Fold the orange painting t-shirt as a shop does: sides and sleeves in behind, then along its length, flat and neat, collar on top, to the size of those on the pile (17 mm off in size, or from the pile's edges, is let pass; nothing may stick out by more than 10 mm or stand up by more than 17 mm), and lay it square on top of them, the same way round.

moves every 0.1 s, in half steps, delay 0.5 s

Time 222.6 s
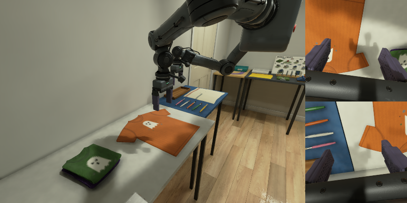C523 R543577509500600500436500423094e628551510 L512576410500600500437500423094e533481345

hold
B501503500
B502511500
B504523500
B506534500
B509543500
B510550500
B511556500
B512560500
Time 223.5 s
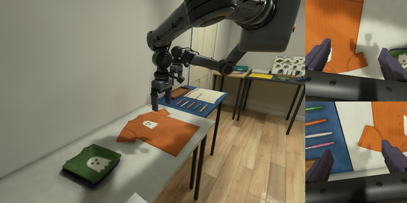C523 R541577507500600500436500423094e626551509 L509576408500600500437500423094e531481344

B512562501
B512562501
B511560500
B511556500
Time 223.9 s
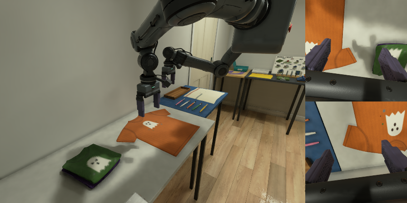C523 R525577494500600500436500423094e612551497 L493576395500600500437500423094e517481332

B510549500
B508542500
B506533500
B504523500
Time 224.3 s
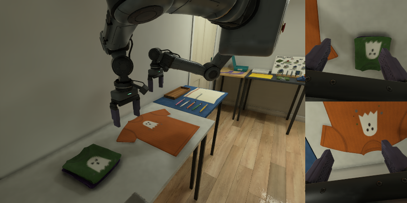C523 R503577475500600500437500423094e590551479 L471576376500600500437500423094e495481314

B503511500
hold
hold
hold
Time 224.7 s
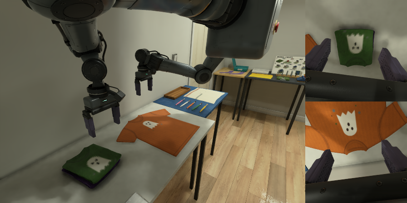C523 R486577461500600500437500423094e572551464 L455576362500600500437500423094e478481299

hold
hold
hold
R505518514500496500500 L500500518500506500500
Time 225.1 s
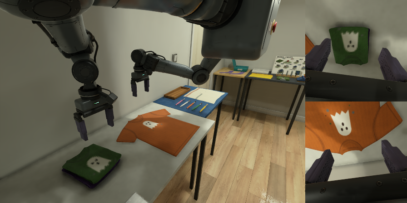C523 R483577459500600500437500423094e567551460 L451576360500600500437500423094e473481295

R508534530500492500495 L501500537500512500495
R512540538500492500500 L500502545500516500500
R511540536500492500492e520512493 L499504544500516500493
R511542536500490500500 L500504545500516500500
R511542536500490500488 L502504547500518500497
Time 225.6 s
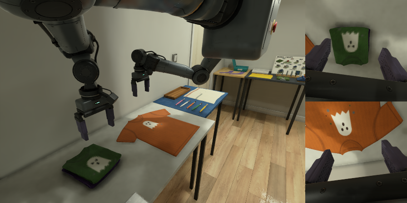C523 R483577459500600500437500423094e567551460 L451576360500600500437500423094e473481295

R512542538500490500500 L501506550500518500500
R511540536501490501497 L500510551500518500496
R509536535501486501500 L501512555501520499500
R508532533500482500496 L502514557501522499496
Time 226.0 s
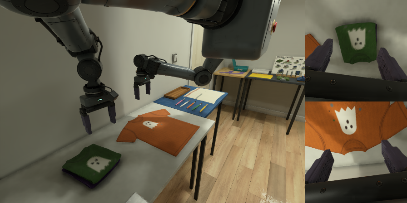C523 R485586466500600500442500419094e571553460 L451576368500600500429500430087e466479303

R505530530500478500500 L499516559501524501500e472492565
R507528529500476500497 L501518561500526500496
R507524529500474500500 L502520562500526500500
R507524529500470500496 L501524564500526500495
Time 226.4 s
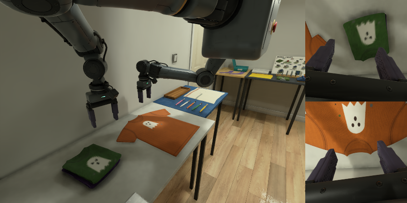C523 R487595474500600500448500414079e575555460 L451578380500600500420500441080e458477314

R506522524501470501500 L501528564500528500500
R506520524501470501496 L502532565501528501496
R506518524500468500500 L503534564501528501500
R504516526500468500496 L502536565500530500495e496516579
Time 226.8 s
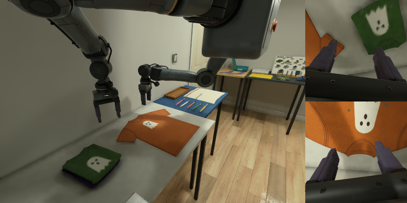C523 R489602481500600500463500407072e576555460 L452582393500600500410500457072e452476329

R504516523500468500500e501506504 L502538565500530500500e500514578
R505514520500468500496e500498506 L504540561500530500495e504520571
R502514520500468500500e498494507 L502542557500530500500e507522568
R503516521500468500496e498496510 L502542557501528501496e510524566
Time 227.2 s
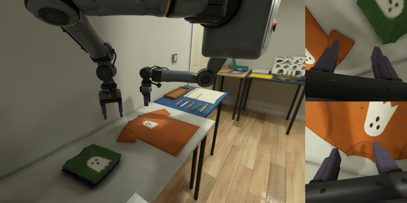C523 R490607487500600500486500401064e577555461 L452588407500600500403500477063e449479345

R505516520500470500500 L503542554501528501500e514530557
R506518519500470500497 L503542551500528500496e517542552
R505518517500472500500 L503542548500526500500e519540548
R503518519500474500497 L503540546500524500497
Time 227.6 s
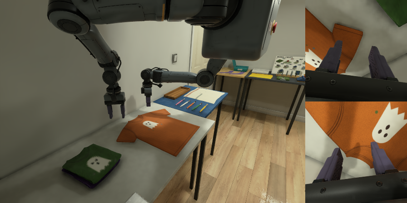C523 R491611492500600500511500401056e577556462 L453597421500600500400500500053e449483363

R502518517499474501500 L503538543501524501500
R502520517499476501497 L502534541503522500500
R503522516500478500500 L504534534500516500500
R503522516500478500500 L502534533500512500500
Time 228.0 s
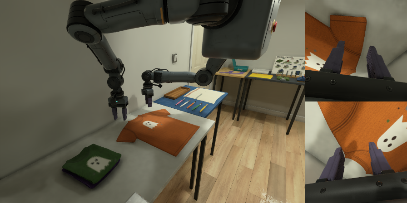C523 R492615497500600500535500406049e576555464 L453606434500600500403500522045e452490376

R503522516501480501500 L503538530
R503524516501482501497 L501540526501502501497
R505528514500486500500 L504540523501500501497
R505530514500492500500 L502540523
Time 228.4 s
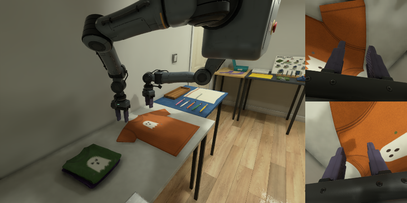C523 R493619501500600499553499415043e575554467 L454615444500600500408500540042e457497387

R503538516 L502542523
R502542514 L503538519
R502526509 L501522510
hold
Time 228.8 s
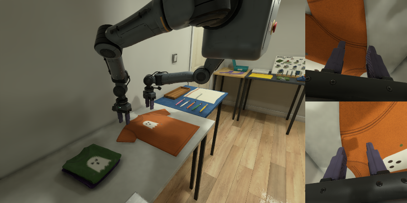C523 R494624504500600500566500425040e575553471 L455623450500600500411500545042e463504395

R499500499 L497500500
hold
hold
R500504500 L501504499
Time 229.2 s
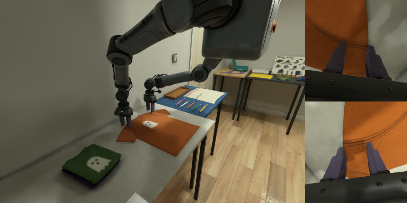C523 R494633507500600500568500427040e573551474 L455632455500600500411500545039e471512402

R500508500 L500508500
R501510499 L503510500
R501512499 L503512500
R501514499 L501514499
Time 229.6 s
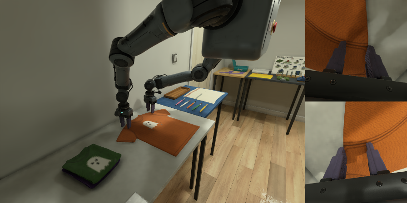C523 R494633508500600500568500427040e573551475 L455633455500600500411500545039e472513402

R501512499 L501512499
R501510499 L500510500
R501508499 L500508500
hold
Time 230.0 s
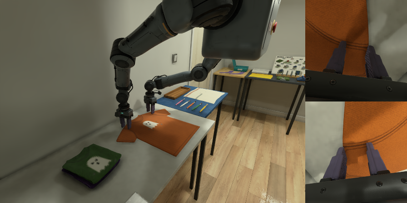C523 R494635508500600500568500427040e573551475 L455635455500600500411500545039e473514403

L501506499
hold
hold
R501506499500500500495 L501504499500500500496
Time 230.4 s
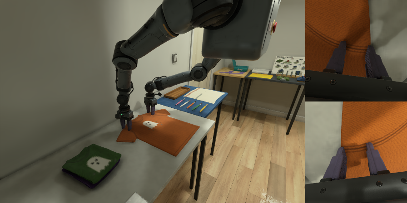C523 R495637507500600500568500427040e572550475 L455637455500600500411500545039e474517404

hold
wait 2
R501504499500500500497 L500504500501500501497
hold
R501506499501500501497 L500504497500500500497
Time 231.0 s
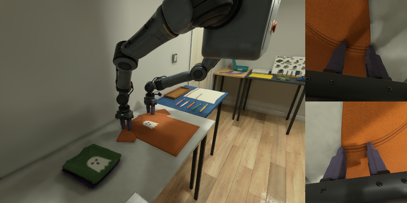C523 R495638507500600500568500427040e572550475 L455637455501600500411500545039e475517404

hold
R503506497500500500500
hold
R503506497500500500495 L501504499499500501495
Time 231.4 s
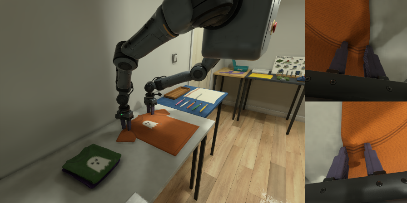C523 R495637507500600500568499427033e572550475 L455637455500600500411500545033e475517404

hold
hold
hold
R501506499500500500495 L500504497501500501495
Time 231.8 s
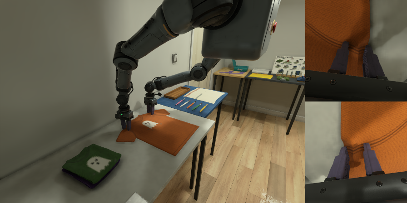C523 R495637507500600500568500427030e572550475 L455637455501600500411500545030e475517404

hold
R503506500500500500497 L500504497500500500497
L500504497500500500490
R504506499500500500496 L500504497500500500496
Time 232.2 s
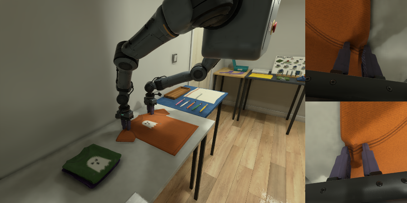C523 R495637507500600500568500427025e572550475 L455637455500600500411500545025e475517404

hold
hold
hold
R504506499500500500493 L501504499500500500493
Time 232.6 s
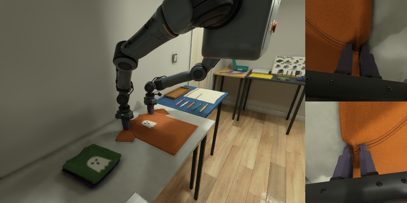C523 R495637507500600500568500427018e572550475 L455637455500600500411500545012e475517404

R503506497500500500493 L501504499500500500493
L501504499499500501493
hold
hold
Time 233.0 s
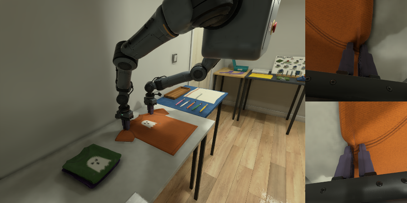C523 R495637507500600500568500427015e572550475 L455637455500600500411500545014e475517404

hold
hold
hold
hold
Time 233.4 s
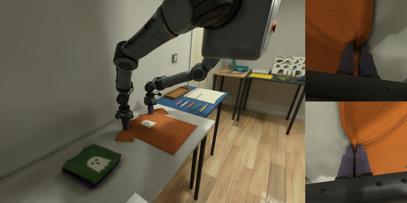C523 R495637507500600500568500427007e572550475 L455637456500600500411500545008e475517404

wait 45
R504492499 L502492496501500501500
R504480499501500501500 L503478497
R501472499503500503495 L501470499501502501500
R503468500 L501468501
R501468499 L503468500501502501500
R501468499501498501500 L504466502
R500464500 L500464500501502501500
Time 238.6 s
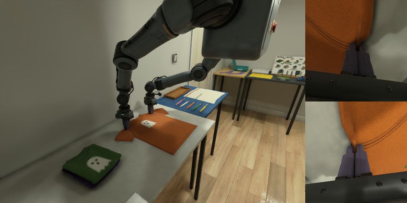C523 R495637507500600500568500427006e573551475 L456637455500600500411499545005e474516403

R503464500501500501500 L501464501501502501500
R501460499504500504500 L501460501504502504500
R501458499505498506500 L503458500504504507500
R503458500507498507500 L501456499505504509500
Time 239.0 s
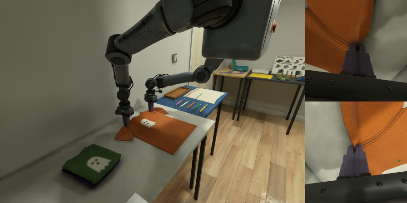C523 R495630507499600501568502427004e576553473 L456630455498600502412498547005e468510400

R503454500507498507500 L501454501507504507500
R503452497507498507500 L503452500505504509500
R504450499508498509500 L501450501505504509500
R504446502509498508500 L501446501508504509500
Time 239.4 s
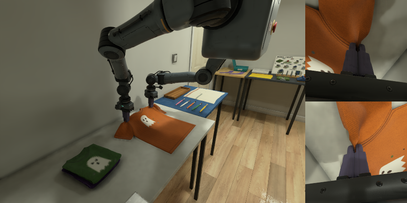C523 R496621507496600503569505428004e579555470 L457621456496600504412495548005e463504396

R503446500509498508500 L501444499506504510500
R501444499509498510500 L500442500506506510495
R506442500508498509500 L503442503508506512500e490460485
R504442502508498509500 L503442500508504512500e491462484
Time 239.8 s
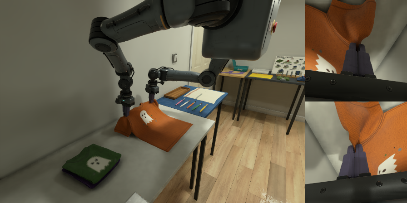C523 R496611506490599508570513429004e584558467 L457611456489599508415487550005e459496392

R501440501509498510500 L500442500506504510500e490462482
R501442501509498510500 L499442501506506510500e491464484
R501442501509498510500 L500442503508504512500e495466486
R500440503511498512500 L500440503509502513500e496464487
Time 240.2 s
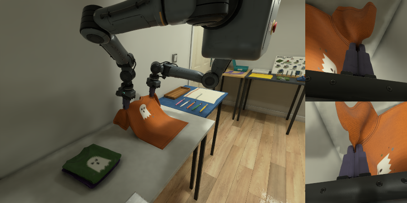C523 R497598506483597515569523432004e588559465 L457598456482597514418477552005e455489386

R500442506511498512500 L498442504509502513500
R500444506512498511500 L497444505509502513500
R497444505512498511500 L495444507509502513500
R495446507509498510500 L495446507508502512500
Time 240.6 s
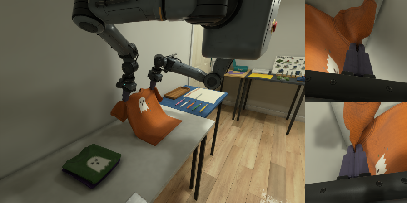C523 R498585506475595521568532435004e590560463 L458585456475594521422467554004e453480383

R494450505509498510500 L494450505508502512500
R494452505511498509500 L494450508508502512500e503470497
R494452508511498509500 L494454508506502510500
R494454508509498510500 L492456509506502510500
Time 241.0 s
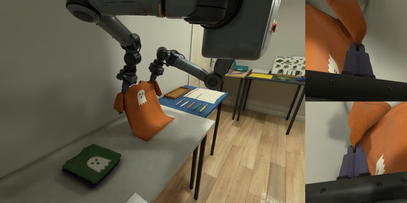C523 R498572507466590528566544439004e591560464 L457571457466590528427456552004e452473380

R495458507508498509500 L491458508506502510500
R494460508507498507500 L493460507506502510500
R494462508507500507500 L493462507506500510500
R493464507508500509500 L493466507505500509500
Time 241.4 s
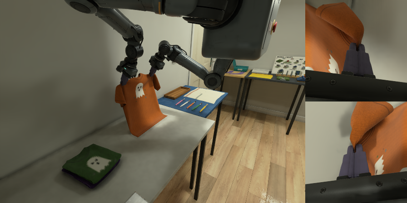C523 R497560508459585534563553444004e591560466 L456560458458584534432446550004e452467378

R494466508508498506500 L494468508505502509500e506478500
R495468507507498505500 L494468508505502509500
R494470505507500507500 L493468507504500507500
R495470507507500507500 L494470505504500507500
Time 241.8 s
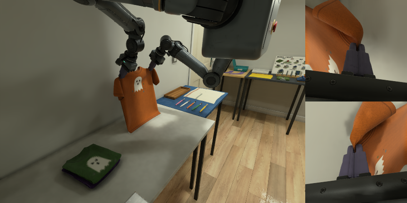C523 R495550510453579539560561448004e590559468 L455550460453579539438439549004e453462376

R495472507505498506500 L495474507505502506500
R496484504 L496484504
L499494501
R500500500
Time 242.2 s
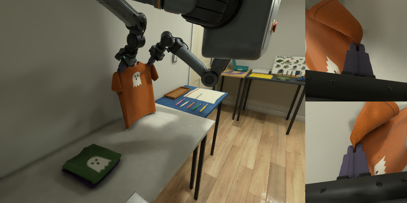C523 R494543512449575542557567452004e588558471 L453543462448574543442433546004e454458376

hold
hold
hold
hold
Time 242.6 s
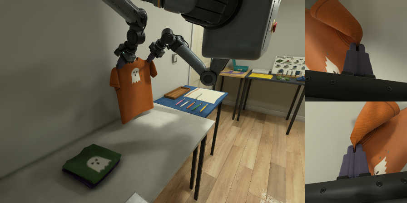C523 R493537513445571544555571455004e587557473 L452537463446571545445429545004e454456375

hold
hold
hold
hold
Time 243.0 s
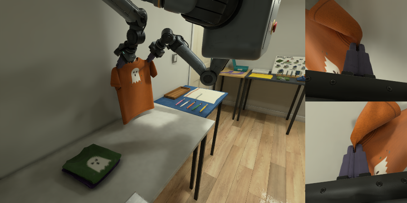C523 R493537513445571545555571455004e587557473 L452537463446571545445429545004e454456375

hold
hold
hold
hold
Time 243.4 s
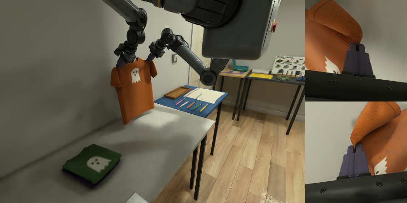C523 R493537513445571545555570455004e587557473 L452537463446571545445429545004e454456375

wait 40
R507510493 L507510493
R516520488 L515520487
R521524484 L521524484
R521524484 L521524484
R521526484 L521526481
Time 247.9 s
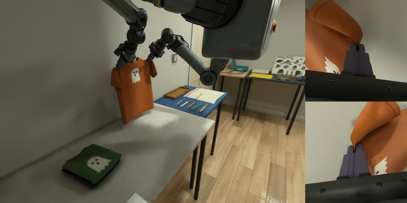C523 R493537513445571545555570455004e587557473 L452537463446571545445429545004e454456375

R524526482 L521528481
R525528480 L522528480
R525530477 L527530479497500500500e505508520
R530532476499500499500 L530532476e505506520
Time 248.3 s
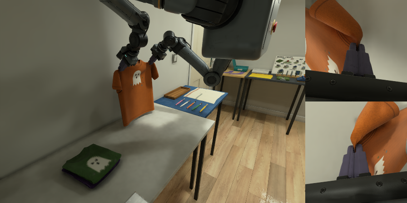C523 R496542510445571545555571455004e593558474 L456541460446571545445429545004e454457376

R531534475497500497500 L531534475499500499500
R531536472497500497500 L534536472497500497500
R536536471 L536536471
R538538471497500497500 L537538470497498497500e516500542
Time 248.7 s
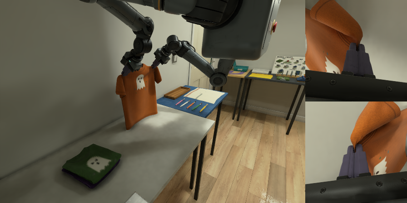C523 R502548506445571545555571455004e603560475 L461548456446571545445429545004e453461378

R540542470e550486520 L539542468e523496549
R536542468497498497500e548478535 L539542468496500498500e523506549
R537542470497498494500e544468549 L540544470496502498500e528504555
R539544468497498494500e535460554 L537544470496502498500e530512554
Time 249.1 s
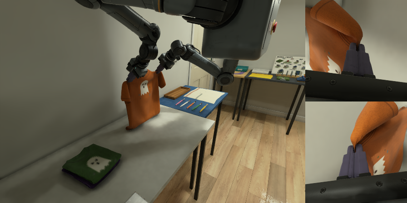C523 R509555500447572544556569454004e614559478 L468555450447572544444431546004e454464383

R537546467499496496500e525454564 L537544470495502497500e532516554
R536544468499496496500e513452563 L537544470495502497500e538516557
R534544469497498494500e499452559 L537544470496502498500e538524555
R534544469497498494500e487452557 L534542469496502498500e543524558
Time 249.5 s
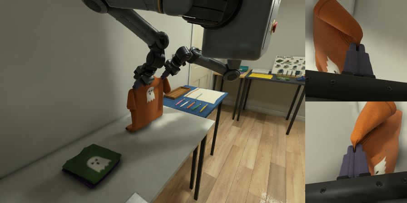C523 R518565493448574542558567453004e626554487 L477565443449574542443433547004e458465392

R534544472499496496500 L533540471494502500500e546526555
R531542475499496496500 L533538474493502498500e534536542
R530540476497498494500 L530536476496502498500e527544527
R528540475497498494500 L527536476496502498500e521544521
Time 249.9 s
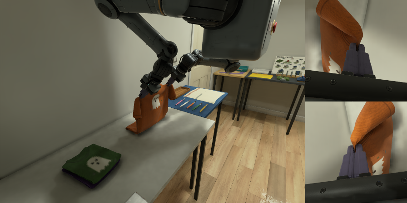C523 R526574486450576541561564454004e631544501 L485575436451577541442436551004e466468405

R527534479499498496500 L527534479496502498500e522542518
R522530483499498496500 L522530483e522540518
R524532482499498496500 L522530480496502498500e520534514
R521530484499498496500e464488511 L521528481
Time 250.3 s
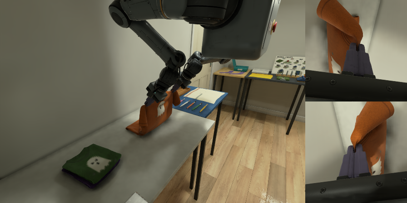C523 R533583480452578539564562454004e624532515 L493584430452579539442439554004e475475416

R519528486 L518526484497502500500
R521526487500498497500 L519524486499502499500
R515522487500498497500 L518522487497502497500
R510514491 L509514492
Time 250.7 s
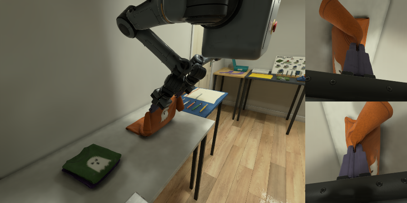C523 R539591475454580538566559454004e615527520 L498591425454580538442441556004e480485421

R506506497
hold
L500498500
hold
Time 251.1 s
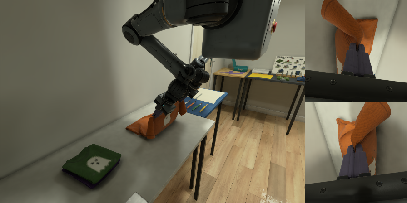C523 R543597471455581537568558455004e605523522 L503597422455582537442442558004e484492423

hold
hold
hold
hold
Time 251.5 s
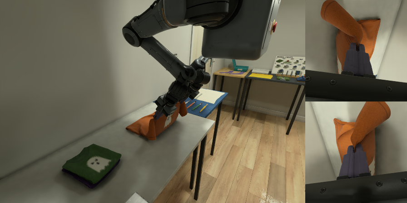C523 R544598471455582536568557455004e603523522 L503598421456582536442443559004e484494423

hold
hold
hold
hold
hold
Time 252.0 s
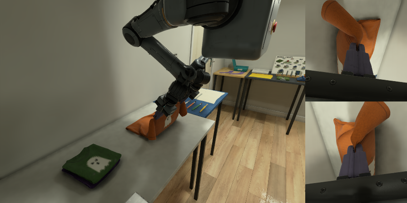C523 R544598471455582537568558455004e603523522 L503598421456582536442443559004e484494423

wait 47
R506506495499500496500 L506506495496500498500
R512510489498500491500 L513512488493500495500
R518514484495500488500 L518514484492498494500
R519514483494500490500 L519516483489498494500
R522518483495502488500 L522518483488500492500
R522518480495502486500 L525520480486500491500
R528522478494502484500 L527522476486498491500
R528522478494500487500 L528522478486498491500e495510494
